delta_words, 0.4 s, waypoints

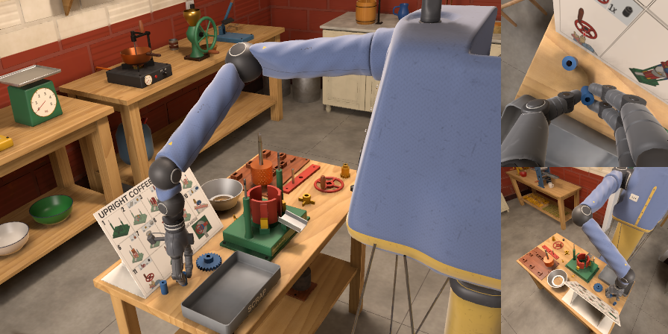R -274 1023 1239, 0 100 0, 6 0 100, 9, tips 0 -16 176, 15 16 178, -15 15 178. Base. Camera 1057, -3 47 88, 100 6 0

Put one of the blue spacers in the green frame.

R right 53 up 134 away 45 tipaway 1 close 9t500512495i500489496m500492497 B500500500
